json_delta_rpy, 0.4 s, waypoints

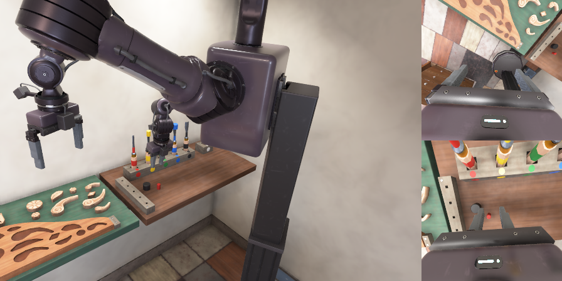R 439 -189 113, 20 -10 -97, -42 -91 1, 34. L 426 307 400, 0 0 -100, 0 -100 0, 110. Base. Camera -122 764 765, 28 -86 -43, -93 -36 9

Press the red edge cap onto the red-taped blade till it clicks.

{"right": {"position": {"x": -29.2, "y": 31.5, "z": -53.3}, "rotation": {"roll": 0.1, "pitch": 0.0, "yaw": 0.0}}, "left": {"position": {"x": 0.5, "y": 0.6, "z": -0.5}, "rotation": {"roll": 0.0, "pitch": 0.1, "yaw": 0.0}}}
